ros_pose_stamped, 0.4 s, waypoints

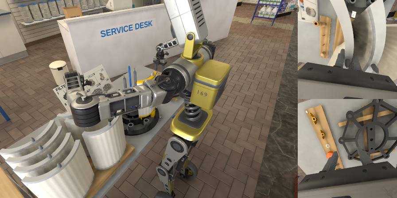R 486 -436 122, 0 0 -100, -100 -1 0, 60. L 425 378 272, 0 0 -100, -100 0 0, 19. Base. Camera -227 696 887, 46 -62 -63, -81 -59 0
right_pose: {position: {x: 0.4860, y: -0.4365, z: 0.1217}, orientation: {x: 0.709, y: -0.705, z: -0.001, w: 0.001}}
right_gripper: {position: 0.0602}
left_pose: {position: {x: 0.4255, y: 0.3779, z: 0.2721}, orientation: {x: 0.708, y: -0.706, z: 0.000, w: 0.001}}
left_gripper: {position: 0.0186}
base: {forward: 0.0000, left: 0.0000, turn_left: 0.000}

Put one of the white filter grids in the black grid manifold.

left_pose: {position: {x: 0.4256, y: 0.3774, z: 0.2911}, orientation: {x: 0.708, y: -0.706, z: 0.000, w: 0.001}}
left_gripper: {position: 0.0003}
base: {forward: -0.0001, left: 0.0000, turn_left: 0.000}
